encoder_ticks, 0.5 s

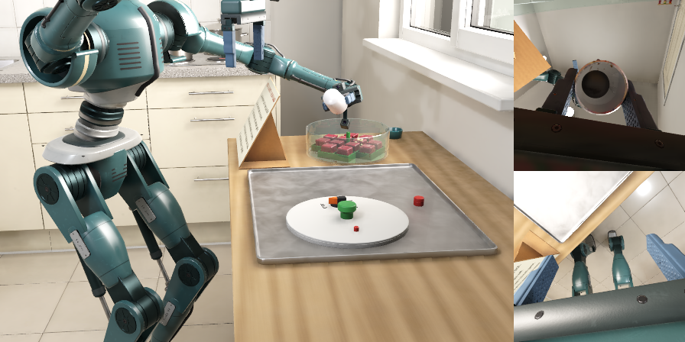R joints 119 25 -98 84 -64 98 -121, 471 -95 327, 0 0 -100, 0 -100 0, 110. L joints 53 57 -67 50 -5 90 -127, 514 339 149, 19 -98 6, 93 20 30, 53. Torso joints 371. Base. Camera 1095 -1203 492, -45 83 -31, 88 47 -2
3406,2328,937,3003,1320,3159,674,110,2647,2698,1281,2622,1989,3067,602,53,371,0,0,2048

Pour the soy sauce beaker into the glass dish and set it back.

3406,2328,937,3003,1320,3159,674,110,2647,2698,1281,2622,1990,3067,602,48,371,0,0,2048
